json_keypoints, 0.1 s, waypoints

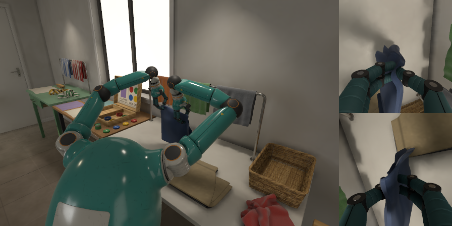R 446 -206 284, 25 -19 -95, -74 59 -31, 3, tips 0 -10 143, 12 9 144, -12 9 144. L 570 -49 307, 25 -19 -95, 75 -58 32, 0, tips 0 8 142, 12 -7 145, -12 -8 145. Base. Camera -496 -344 695, 91 21 -36, 23 -97 0
{"right": {"points": [416.2, -183.8, 397.7, 454.7, -212.9, 287.3, 437.9, -199.5, 280.2], "thumb": [0.0, -10.5, 143.2], "index": [11.5, 9.0, 144.4], "middle": [-11.5, 9.4, 144.4]}, "left": {"points": [540.1, -26.7, 421.3, 577.9, -55.2, 310.6, 562.9, -43.6, 304.3], "thumb": [0.0, 8.0, 142.2], "index": [11.5, -7.1, 144.5], "middle": [-11.5, -7.7, 144.5]}, "base": [0.0, 0.0, 0.000]}

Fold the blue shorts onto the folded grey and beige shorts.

{"right": {"points": [415.3, -183.5, 398.3, 453.0, -212.0, 287.6, 438.2, -200.2, 281.3], "thumb": [0.0, 15.6, 127.8], "index": [11.5, -10.6, 135.0], "middle": [-11.5, -11.3, 134.3]}, "left": {"points": [540.3, -27.7, 422.4, 577.3, -55.2, 311.2, 562.2, -43.6, 305.1], "thumb": [0.0, -15.3, 127.7], "index": [11.5, 13.6, 133.5], "middle": [-11.5, 12.1, 134.3]}, "base": [-6.9, 0.7, -0.054]}
